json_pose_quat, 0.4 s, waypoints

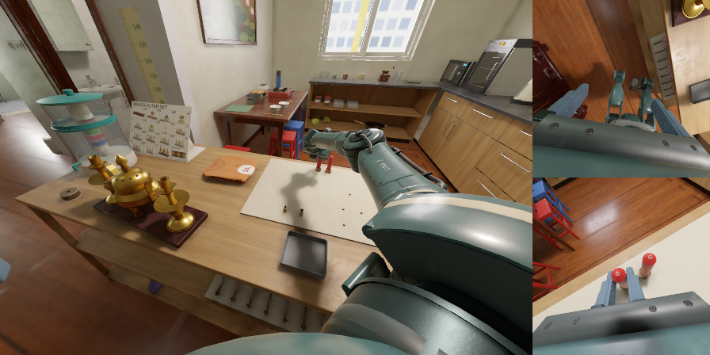R 549 -727 81, 19 -67 -72, -96 -27 0, 19. L 314 160 355, 0 0 -100, 0 -100 0, 110. Base. Head -37 36. Camera 99 -53 518, 65 -49 -59, -60 -80 0
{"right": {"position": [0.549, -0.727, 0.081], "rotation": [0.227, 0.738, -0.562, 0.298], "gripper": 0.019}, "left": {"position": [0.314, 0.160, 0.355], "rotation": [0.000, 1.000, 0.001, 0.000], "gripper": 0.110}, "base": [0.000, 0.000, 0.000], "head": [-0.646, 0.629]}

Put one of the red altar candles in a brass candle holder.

{"right": {"position": [0.550, -0.706, 0.139], "rotation": [0.220, 0.749, -0.546, 0.303], "gripper": 0.014}, "head": [-0.644, 0.629]}
